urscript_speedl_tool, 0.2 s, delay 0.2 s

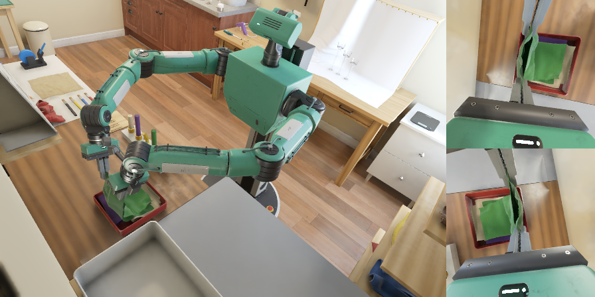R -305 763 637, 13 90 -41, -71 -21 -67, 3. L -226 764 558, -32 94 5, 70 21 68, 2. Base. Camera 1727, 10 67 74, 99 -14 0

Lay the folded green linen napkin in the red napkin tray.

speedl(in_tool([-0.006, 0.009, 0.010, 0.00, 0.00, 0.00]), a=5) # right
rq_move(242) # right
speedl(in_tool([-0.005, -0.006, 0.012, 0.00, 0.00, 0.00]), a=5) # left
rq_move(254) # left
set_base([0.000, 0.000, 0.00])
